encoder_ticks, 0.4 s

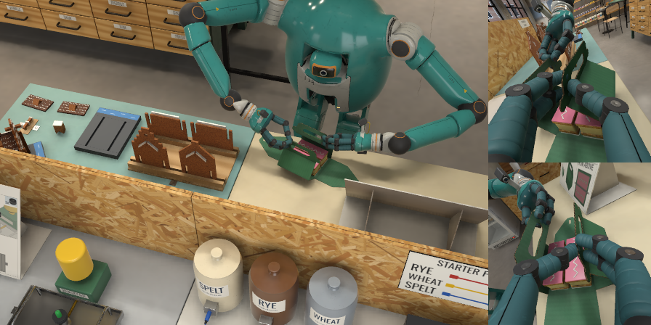R joints 112 61 -123 111 -138 -29 -31, 432 -7 978, 2 92 -38, 94 -15 -30, 0, tips 0 4 141, 12 15 144, -12 24 145. L joints 19 62 -22 121 134 -35 -12, 382 105 970, 22 -97 -11, -90 -15 -41, 0, tips 0 5 146, 12 -10 147, -12 -6 147. Torso joints 467. Base. Camera 1727 476 2454, -58 -30 -76, -42 91 -3
3325,2747,644,3311,480,1724,1695,0,0,4,141,12,15,144,-12,24,145,2261,2756,1795,3424,3574,1645,1912,0,0,5,146,12,-10,147,-12,-6,147,467,0,0,2048

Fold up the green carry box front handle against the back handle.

3272,2784,731,3332,478,1807,1544,0,0,17,133,12,3,140,-12,9,141,2274,2845,1773,3483,3610,1670,2071,0,0,-19,131,12,13,135,-12,14,135,467,0,0,2048
